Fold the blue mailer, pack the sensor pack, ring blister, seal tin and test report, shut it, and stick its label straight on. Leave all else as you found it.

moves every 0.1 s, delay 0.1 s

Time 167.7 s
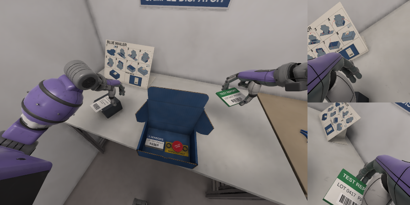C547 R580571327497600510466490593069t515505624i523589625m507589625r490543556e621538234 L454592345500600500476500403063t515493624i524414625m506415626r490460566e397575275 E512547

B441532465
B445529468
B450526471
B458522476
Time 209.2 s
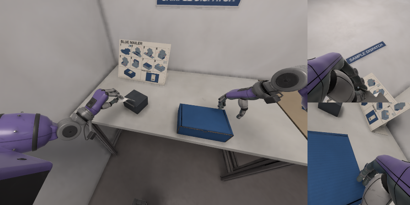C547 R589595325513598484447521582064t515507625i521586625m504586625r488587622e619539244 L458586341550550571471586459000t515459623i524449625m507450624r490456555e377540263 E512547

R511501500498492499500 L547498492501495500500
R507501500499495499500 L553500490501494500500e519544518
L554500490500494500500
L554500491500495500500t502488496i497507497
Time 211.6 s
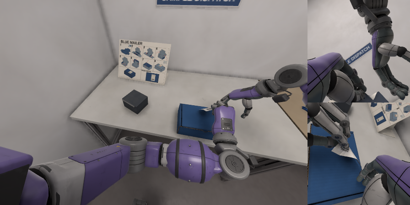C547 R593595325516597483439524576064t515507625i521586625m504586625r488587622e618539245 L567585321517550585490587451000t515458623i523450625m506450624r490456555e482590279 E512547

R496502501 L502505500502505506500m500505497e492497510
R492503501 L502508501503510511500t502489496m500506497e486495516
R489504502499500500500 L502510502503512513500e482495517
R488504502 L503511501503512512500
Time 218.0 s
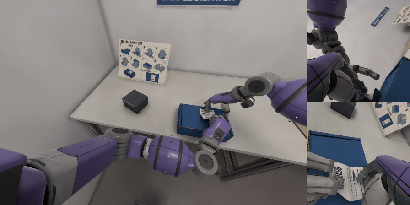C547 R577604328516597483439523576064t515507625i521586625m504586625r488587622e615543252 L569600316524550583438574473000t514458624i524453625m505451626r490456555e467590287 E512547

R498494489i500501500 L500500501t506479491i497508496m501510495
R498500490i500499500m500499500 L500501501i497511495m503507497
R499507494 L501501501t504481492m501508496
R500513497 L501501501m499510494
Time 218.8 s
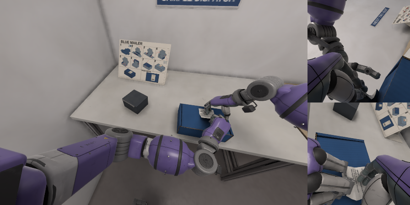C547 R575605325514598485439521577063t515507625i520585624m504586626r488587622e616543249 L569601317525550583438574473000t516457624i525451625m506451626r490456555e468590287 E512547

Ri502502502 Lt500501500i500497500m500499500
R503513495m500501500 Lt500501499i501494501m500498499
Ri502504502 L501499501501500500500t500505499i501493499m500494498r500501502
Ri502505501 Lt499510500i500488500m500488499r500502505
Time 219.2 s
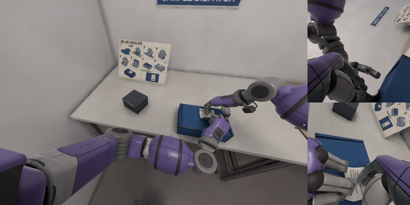C547 R575605325514598486440520577063t515507625i520584626m504586625r488587622e617543249 L569601318524550583438574473000t516460624i525448625m507448626r490456555e468590287 E512547

Ri502505500 Lt499511500i500488499m499490499r500503506
Ri502505500 Lt498507499i498496500m499496500r500502507
Ri502505500 Lt498502499i499501500r500501505
L500500501t499497501r500500504
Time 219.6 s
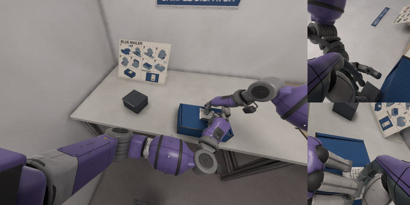C547 R576605325514598486440520577063t515507625i521585626m504587625r488587622e617543248 L569601318525550583438574474019t515472624i524437625m506438625r490460563e468590287 E512547

Ri502506500 Lt500495501m500501500r500500502
hold
hold
hold
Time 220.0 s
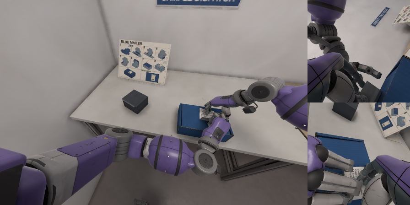C547 R576605325514598486440520577064t515507625i521585625m504587625r488587622e617543248 L569600318524550583438574474013t515468625i524439625m506439625r490460566e468590287 E512547

Ri501506500 Lt500497499m500501500
Rm500499500 Lt501492498i499503499m500503499r500500498
Ri501507500 Lt501491497m500504498r500500497
L501500502m500503499
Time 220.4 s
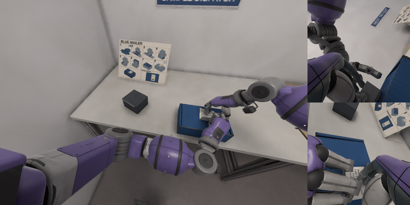C547 R576605325514598486440520577064t515507625i521585625m504587625r488587622e617543248 L569600318524550583438574474006t516462623i524441624m506441624r490460565e468590287 E512547

Lt500498500m500501500r500500497
L501500501t499501501r500500497
Lt499502501
Ri501507500m500501500 L500501499t499503501i500500501m500499501r500499498
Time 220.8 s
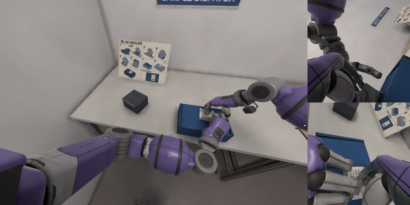C547 R576605325514598486440520577063t515507625i521586625m504586625r488587622e617543248 L569600318524550583438574474002t516459623i523442624m506443624r490460561e468590287 E512547

L500503495t500504501m500498501
L500504493i500499501r500499501
Ri501508500 L500504491t500503500r500500502
L500503492t500502500m500499500r500501503
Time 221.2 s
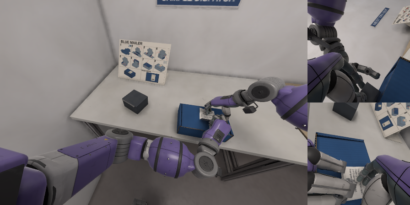C547 R576605325514598485440520577064t515507625i521586625m504586625r488587622e617543248 L569601315524550583438574474007t515463624i523441625m506441625r490458560e468591286 E512547

L500503492
L500503494t500503501i501499500m500499500r500501504
L500503494
Lr500500503
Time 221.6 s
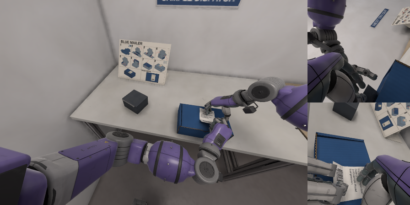C547 R576605325514598485440520577064t515507625i521586625m504586625r488587622e617543248 L569602312524550583438574474010t515466624i524441625m506440625r490460564e468592285 E512547

Ri502508501 L501501499
L501501501e501497502
hold
hold
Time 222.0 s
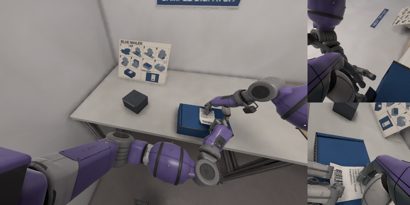C547 R576605325514598486440520577064t515507625i521586626m504587625r488587622e617543249 L569603311524550583438574474012t515467624i524440625m506440625r490460566e468592284 E512547

hold
Ri501509499
R500501501500500500500
hold
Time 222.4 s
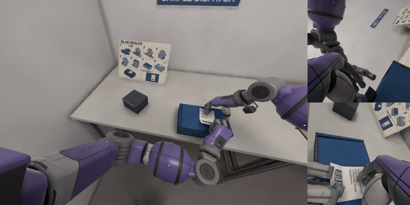C547 R576605325514598486440520577064t515507625i521586626m504587625r488587622e617543249 L569603311524550583438574474012t515467624i524440625m506440625r490460566e468592285 E512547

hold
R500501500i499495500
Ri499494500
Ri499493500
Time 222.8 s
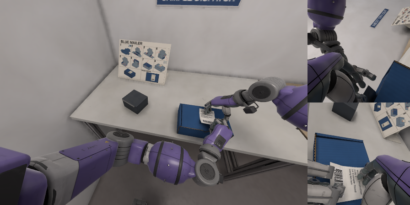C547 R576605325513598486440519577067t515507625i522591625m504587625r488587622e617543248 L569603311524550583438574474012t515467624i524440625m506440625r490460566e468592284 E512547

hold
hold
hold
R501507498497500498500 L499502499
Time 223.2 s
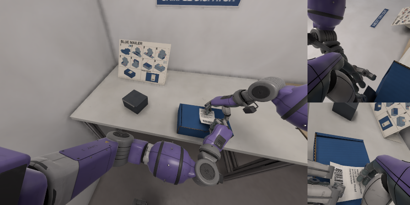C547 R576605325514598486440520577064t515507625i521586625m504587625r488587622e616543248 L569603311524550583438574474012t515467624i524440625m506440625r490460566e468592284 E512547

R501513496495500497500 L499502497
R501513496496500497500 L499502494
Ri500501501 L499502491
R503513495i501502501 L499501488
